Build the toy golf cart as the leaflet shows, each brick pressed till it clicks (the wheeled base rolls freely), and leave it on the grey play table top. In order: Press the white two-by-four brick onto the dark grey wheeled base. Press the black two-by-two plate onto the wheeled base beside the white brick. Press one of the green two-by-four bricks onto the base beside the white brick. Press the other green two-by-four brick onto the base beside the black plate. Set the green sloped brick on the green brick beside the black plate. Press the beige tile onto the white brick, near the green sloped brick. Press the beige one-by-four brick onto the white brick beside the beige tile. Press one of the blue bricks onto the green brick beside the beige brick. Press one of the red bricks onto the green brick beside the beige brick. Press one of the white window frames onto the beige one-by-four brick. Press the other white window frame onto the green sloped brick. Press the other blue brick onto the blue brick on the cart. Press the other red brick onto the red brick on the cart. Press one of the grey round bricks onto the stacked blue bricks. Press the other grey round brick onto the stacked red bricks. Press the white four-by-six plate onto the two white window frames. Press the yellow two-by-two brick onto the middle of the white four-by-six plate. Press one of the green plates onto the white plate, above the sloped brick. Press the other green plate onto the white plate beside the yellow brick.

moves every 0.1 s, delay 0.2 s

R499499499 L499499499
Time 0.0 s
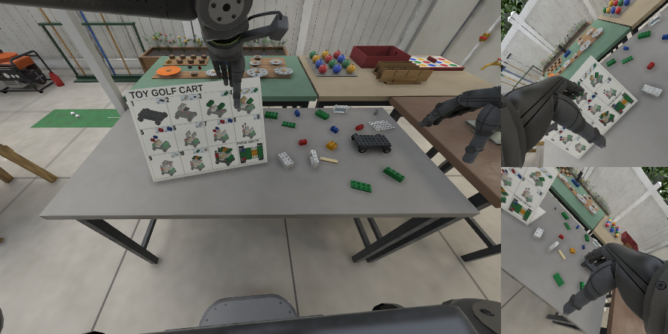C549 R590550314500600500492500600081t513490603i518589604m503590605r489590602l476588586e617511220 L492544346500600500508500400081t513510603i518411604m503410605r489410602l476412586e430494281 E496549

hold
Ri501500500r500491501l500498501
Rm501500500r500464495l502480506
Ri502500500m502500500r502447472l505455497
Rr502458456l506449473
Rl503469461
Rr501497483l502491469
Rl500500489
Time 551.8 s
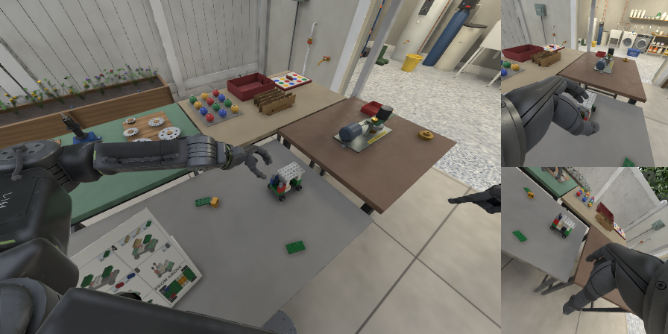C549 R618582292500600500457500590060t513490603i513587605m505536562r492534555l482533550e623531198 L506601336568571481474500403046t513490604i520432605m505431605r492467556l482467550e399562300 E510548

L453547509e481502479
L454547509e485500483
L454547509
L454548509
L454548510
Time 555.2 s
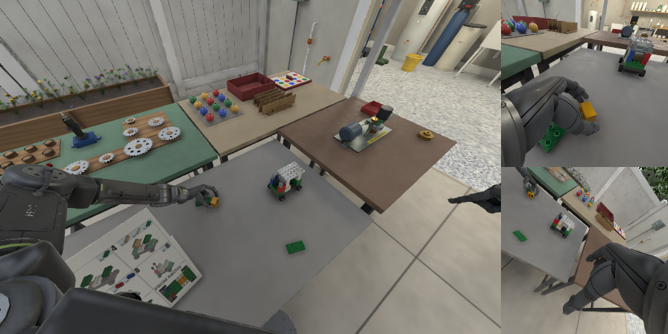C549 R618582292500600500457500590060t513490603i513587605m505536562r492534555l482533550e623531198 L462659346568571479470500404046t513490604i520432605m505431605r492467556l482467550e398570296 E510548

hold
Lt500497500i500503500m500503500
Lt500495500i500505500m500505500
Lt500495500i500505500
Lt500496500i500505500m500505500
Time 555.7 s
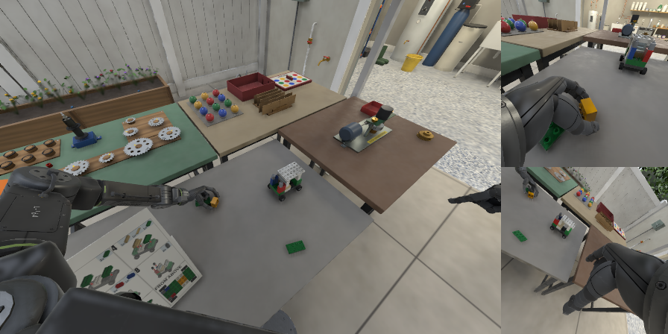C549 R618582292500600500457500590060t513490603i513587605m505536562r492534555l482533550e623531198 L462659346568571479471500404041t513488604i520434605m505434605r492467556l482467550e399571296 E510548

Lt500496500i500505500m500505500
Lt500496500i500504500m500505500
Lt500496500i500504500m500505500
Lt500501500i500504500m500505500
Lt500498500i500501500m500501500
Lt500491498i499502499m500502499r500500498l501500499
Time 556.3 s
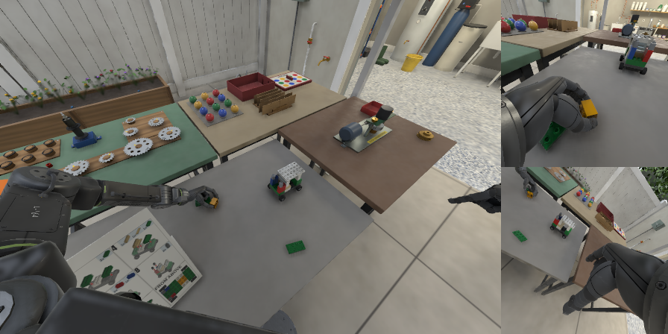C549 R618582292500600500457500590060t513490603i513587605m505536562r492534555l482533550e623531198 L462659346568571479471500404030t513484605i520442605m505442605r492467556l482467550e399571296 E510548

Lt501484497i499504499m500504498l501500498
Lt501484497i499506499m500506498r500500497
Lt501485497i499508499m499508498l501500498
Li499509498r500500498l500500498
Lr500500498l500500498
Li499508498m500508497r500500498l500500498
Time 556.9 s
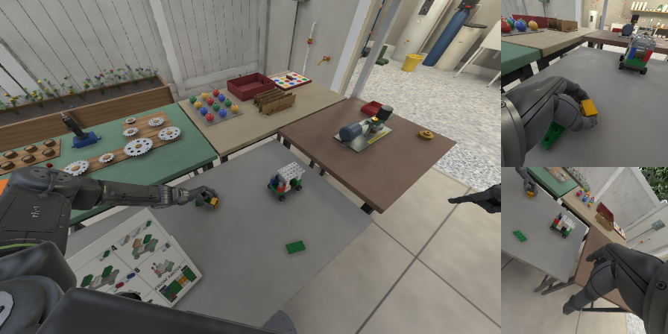C549 R618582292500600500457500590060t513490603i513587605m505536562r492534555l482533550e623531198 L462659346568571479471500404027t513481605i520442605m505441605r492467552l483467547e398571296 E510548

hold
Lt501485496r500500498l500499498
hold
hold
Lr499499499l500499499
hold
hold
Lr500499499
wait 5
L500486499500501500500
L501474499501501502500
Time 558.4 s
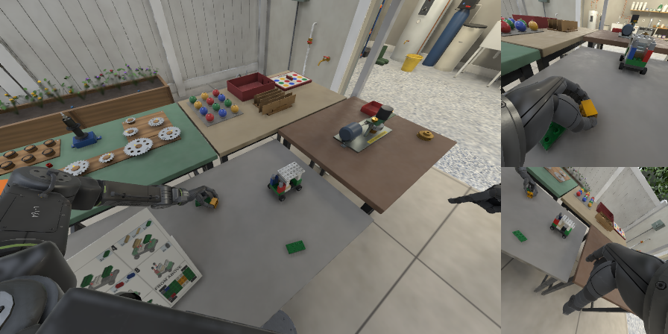C549 R618582292500600500457500590060t513490603i513587605m505536562r492534555l482533550e623531198 L462659346568571479471500404027t513481604i520442605m505442605r492465548l482465543e398571296 E510548

L504469498502504505500
L509475495503506509500
L517484492504508511500
L523491489505509512500
L527496487506509513500
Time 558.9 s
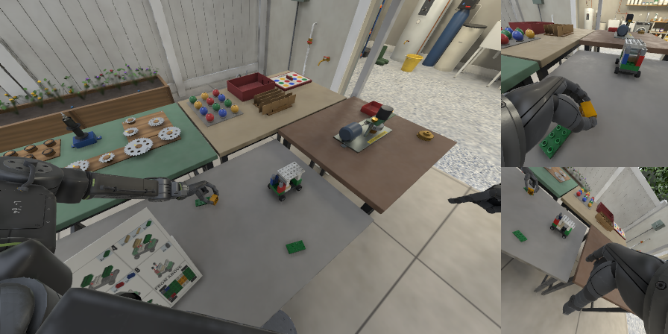C549 R618582292500600500457500590060t513490603i513587605m505536562r492534555l482533550e623531198 L465650345560577478465500406027t513481604i520442605m505442605r492465548l482465543e396563296 E510548

L529498486506509512500
L529498485506509512500
L529498485506509512500
L529498486507509512500
L529499486507509512500
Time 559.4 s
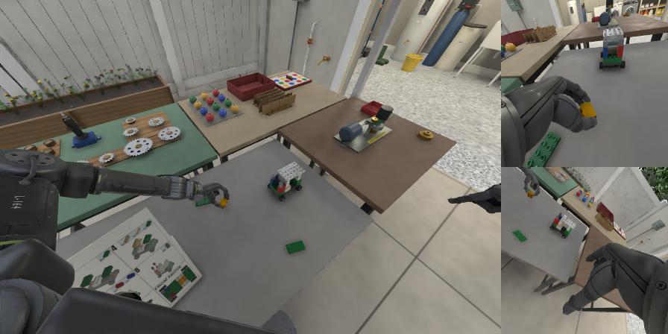C549 R618582292500600500457500590060t513490603i513587605m505536562r492534555l482533550e623531198 L476649339541589478453500412027t513481604i520442605m505442605r492465548l482465543e399562299 E510548

L529499486508509511500
L529499485508509511500
L529499486508509511500
L529499487508509511500
L529500489508509510500
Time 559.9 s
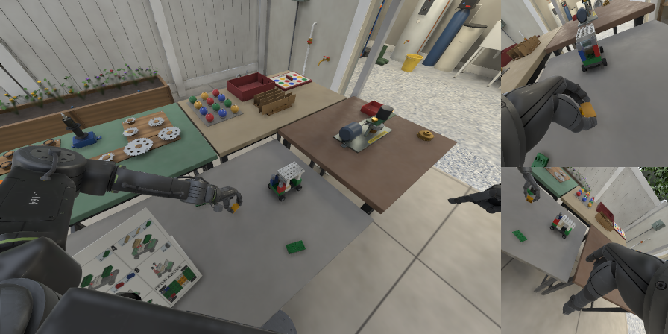C549 R618582292500600500457500590060t513490603i513587605m505536562r492534555l482533550e623531198 L488649333522596484441500419027t513481604i520442605m505442605r492465548l482465543e406564304 E510548

L529500490509509510500e530502517
L529500491509509510500e532501517
L529500492510509510500t500485496i500507498m500507498r500499499e535500517
L529501493510509509500
L529502494510508509500
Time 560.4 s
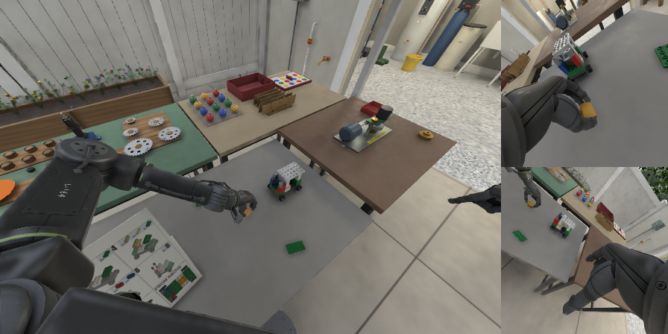C549 R618582292500600500457500590060t513490603i513587605m505536562r492534555l482533550e623531198 L502650330503600497430500429027t512481604i520442605m505442605r492465547l482465543e418566311 E510548

L529502495510508509500
L529502496511509509500
L528502498511509508500
L528502499511509508500e540501507
L529502500511509508500e541501505
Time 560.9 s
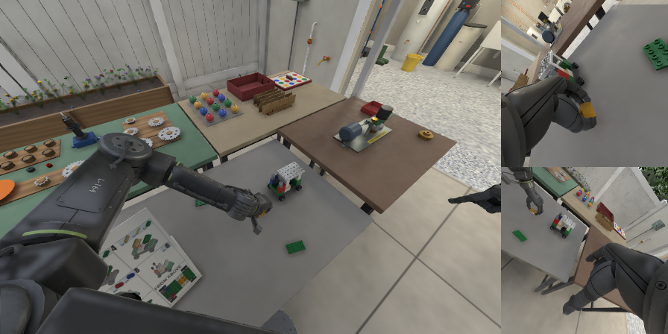C549 R618582292500600500457500590060t513490603i513587605m505536562r492534555l482533550e623531198 L513651329491599511422500438027t512481604i520442605m506442605r492464547l482465543e434567316 E510548

L529503502512509508500e542502503
L529504503512509507500e539503501
L529504503512509507500e534509498
L528503504512508506500e529515495
L528503505512508506500t502485496e526521492
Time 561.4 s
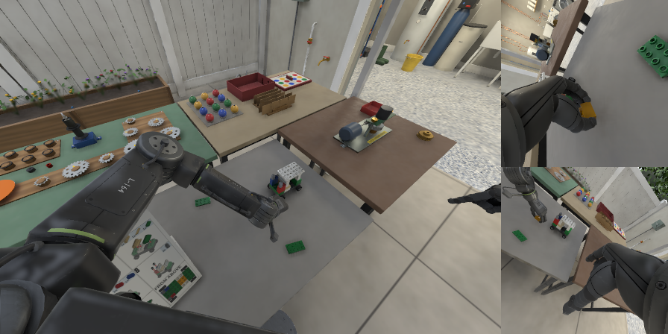C549 R618582292500600500457500590060t513490603i513587605m505536562r492534555l482533550e623531198 L526652331482594529414500449027t512481604i520442605m506442605r492464547l482465543e451568318 E510548

L528504506513509506500e524521491
L528505506513509505500e524521490
L528505506513509505500e523522488
L528504506513509504500e522522487
L528504506513509504500e521524485
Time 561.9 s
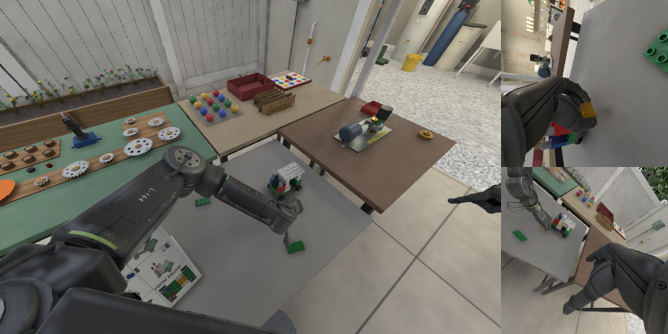C549 R618582292500600500457500590060t513490603i513587605m505536562r492534555l482533550e623531198 L540654335479584550408500461027t512481604i520442605m506442605r492464547l482465543e462577314 E510548

L528505506513509504500e521522484
L526505505513508504500e520521484
L522504505511507503500e517519485
L514502503508505502500e511513489
hold
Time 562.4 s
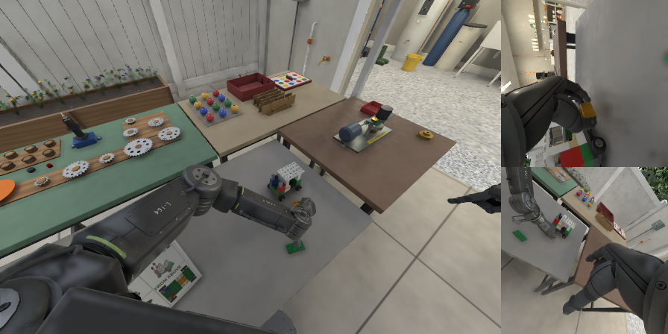C549 R617582292500600500457500590060t513490603i513587605m505536562r492534555l482533550e623531198 L551656338481572567404500473027t512481604i520442605m506442605r492464547l482465543e470586308 E510548

L501500500
hold
Lt503485496m499508497
hold
hold
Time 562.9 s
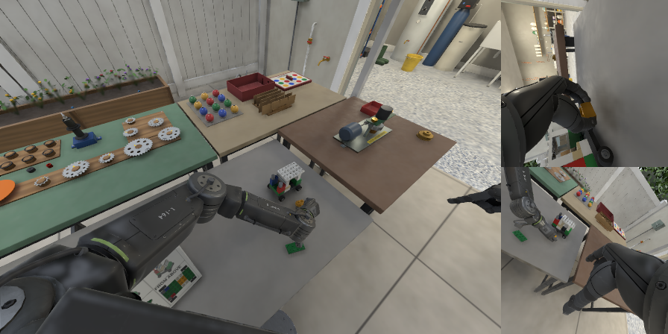C549 R617582292500600500457500590060t513490603i513587605m505536562r492534555l482533550e623531198 L552656338482570568403500474027t513481604i520442605m505442605r492464547l482465543e472588306 E510548

hold
hold
Lt500485497m500507498
hold
L499501499
L499506499500500499500
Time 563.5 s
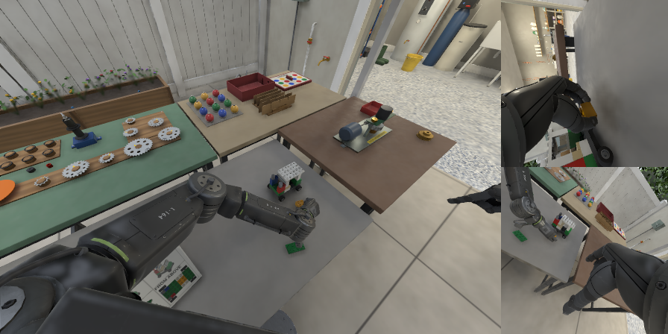C549 R617582292500600500457500590060t513490603i513587605m505536562r492534555l482533550e623531198 L552656338482571568403500474027t514481604i520442605m505442605r492464547l482465543e472588306 E510548

L499511499e500513492
L499514499e499516490
L498513499t500491498i499504499m500504498e500514491
Lt500498500i500501500m500501500e501508494
L499503499t500501500i500499500m500499500
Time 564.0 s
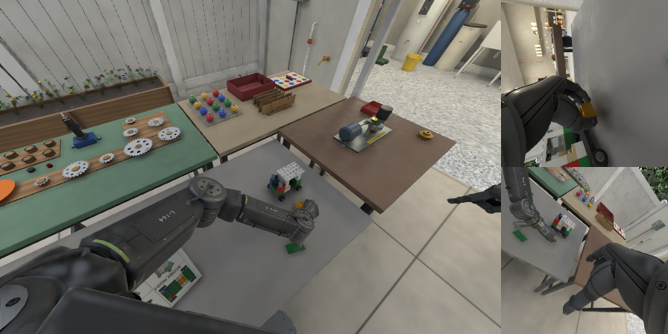C549 R617582292500600500457500590060t513490603i513587605m505536562r492534555l482533550e623531198 L552661338482571568403500474027t513481604i520442605m505442605r492464547l482465543e471592304 E510548

Lt500501500i500498500m500498500
Lt500501500i501497500m500498500
Lt500502500i501496500m500497500
Lt500507500i501490501m500492500r500500501l500500501
Lt500507500i501487501r500501503l501502503
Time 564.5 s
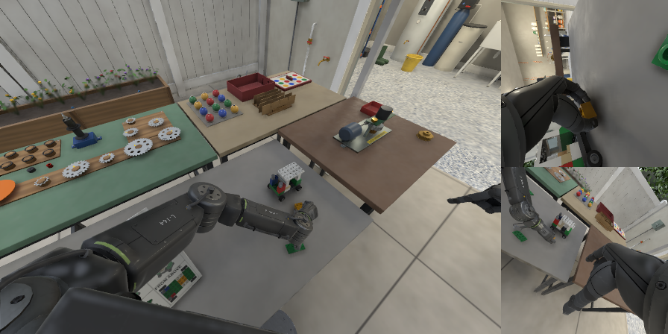C549 R618582292500600500457500590060t513490603i513587605m505536562r492534555l482533550e623531199 L552662339482571569403501474032t513485605i520441604m505439605r492464547l482465543e472593303 E510548

Lt500504500i501487501r500503504l500502504
Li501489500m500498500r500501505l500501502
Ll500500501
Lr500500502l500500501
Lr500500502
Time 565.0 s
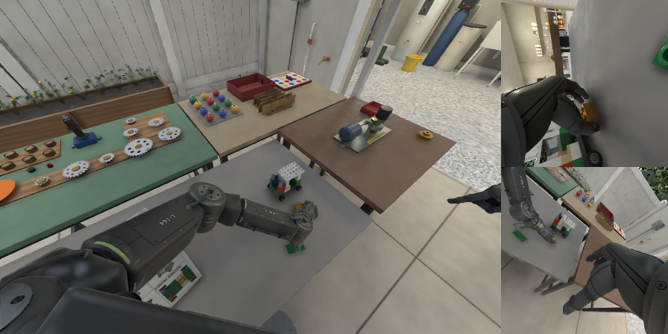C549 R618582292500600500457500590060t513490603i513587605m505536562r492534555l482533550e623531199 L552662339482571569403501474048t513490605i519429605m505432605r492466553l482467547e472593303 E510548

Ll500500501
Li501498500r500500502l501500501
Li502499500l501500501
Li502500500l500500501
Li502501500l500500502
hold
Li501502500
hold
Li501503500
hold
Li501504501
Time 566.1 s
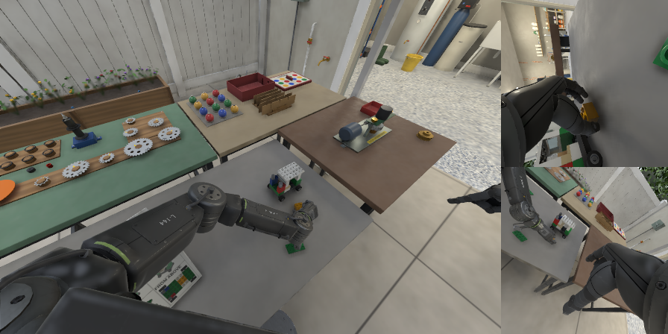C549 R617582292500600500457500590060t513490603i513587605m505536562r492534555l482533550e623531198 L552662339482571569403501474048t513490605i520429606m505432605r492466556l482467550e471593303 E510548

hold
Li501504500
Li502505500
hold
hold
hold
Li501504499
hold
hold
hold
hold
hold
Li501502501
hold
hold
Li500501500
hold
hold
hold
Li501500500
hold
hold
Li501500500
hold
hold
Li501499500
hold
hold
hold
hold
Li501499500
hold
hold
hold
hold
Li501498500
hold
hold
Li501498501
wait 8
Li502497500
hold
Li502497499
hold
hold
Li501497500
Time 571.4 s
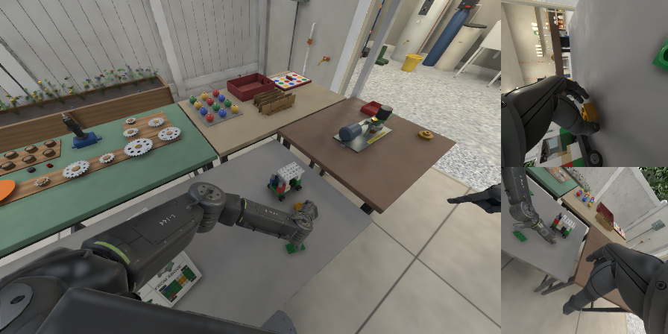C549 R618582292500600500457500590060t513490603i513587605m505536562r492534555l482533550e623531199 L552662339482571569403501474047t513490605i520431605m505432605r492466556l482467550e472593303 E510548

hold
Li501497501
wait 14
Li501496500
hold
hold
hold
hold
Li501497500
hold
hold
hold
hold
hold
Li501498500
hold
hold
hold
Li501498501
hold
hold
hold
hold
Li502498500
hold
hold
Li502497499
hold
hold
Li501498500
hold
hold
hold
hold
Li501499501
L499493500499500500500t500498500i500501501m500501500e497500502
L499479500498500500500t500493499i500504500m500503499r500500499l500500499e490498505
L499468501494500499500t500487498i499507499m500506499r500500497l500500498
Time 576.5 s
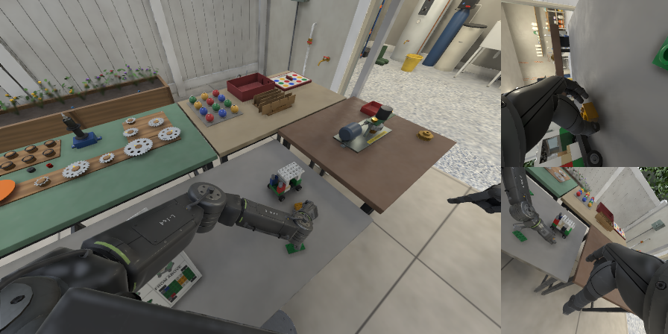C549 R617582292500600500457500590060t513490603i513587605m505536562r492534555l482533550e623531198 L552661338482571568403501474045t513489605i520431606m505432605r492466555l482467550e471593303 E510548

L498466501488500497500t500501500i500501500m500499500r499500500l501500500
L498471501483501496500r500500501l500500501
L498475502480501495500m500497501
L498477503479501495500
L498479504478501494500i500499500
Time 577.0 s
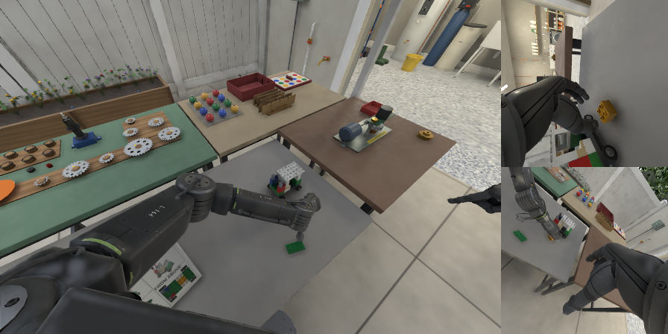C549 R617582292500600500457500590060t513490603i513587605m505536562r492534555l482533550e623531198 L552650339486583555403500475043t513488605i520433605m505432605r492466555l482467550e465588309 E510548

L496483508478501494500
L494488512478500494500
L492492515478500495500
L492497516478500495500
L493502515479501494500
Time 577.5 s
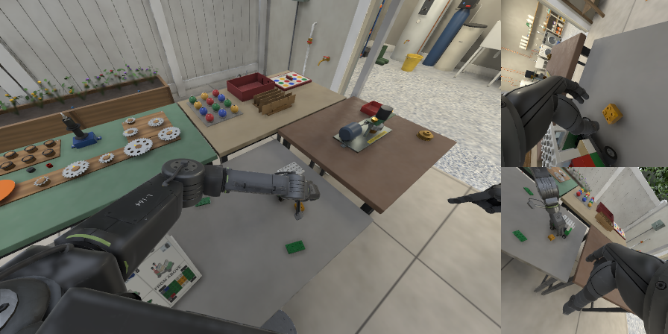C549 R617582292500600500457500590060t513490603i513587605m505536562r492534555l482533550e623531198 L551643342494597522403500476044t513489605i520433605m505432605r492466555l482467550e460581313 E510548

L495508512482500494500
L496510506486500495500
Le505504498
L498503499
L499500499
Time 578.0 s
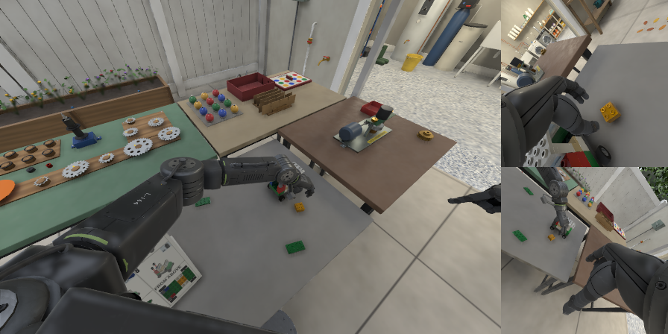C549 R618582291500600500457500590060t513490603i513587605m505536562r492534555l482533550e623531198 L549646345501600500403501476044t513489605i520433605m505432605r492466555l482467550e461581312 E510548

hold
hold
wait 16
L501509494500501501500
L502518490
L503523488500502501500
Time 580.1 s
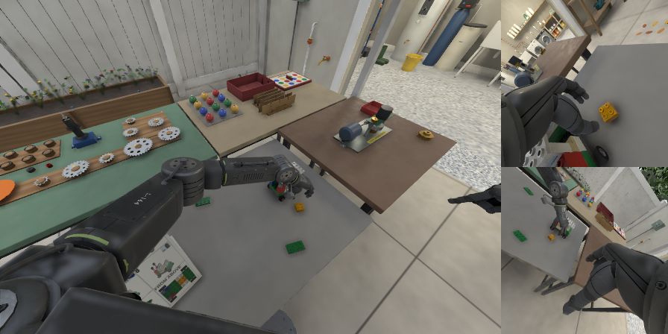C549 R618582292500600500457500590060t513490603i513587605m505536562r492534555l482533550e623531198 L549647345501600500403501476044t513489605i520433605m505432605r492466555l482467550e461581312 E510548

L502522490
L501519493
L500518496
L499515497
L499513499
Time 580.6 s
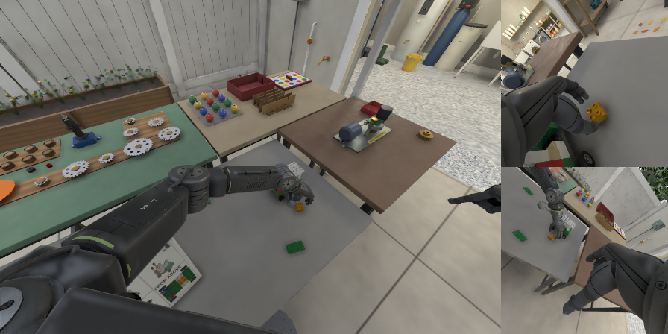C549 R617582292500600500457500590060t513490603i513587605m505536562r492534555l482533550e623531198 L550656342500600500402500478044t513489605i520433605m505432605r492466555l482467550e464586309 E510548

hold
L499503499
L499500499
Lt500497500i500503500m500503500
Lt500495500i500505500m500505500
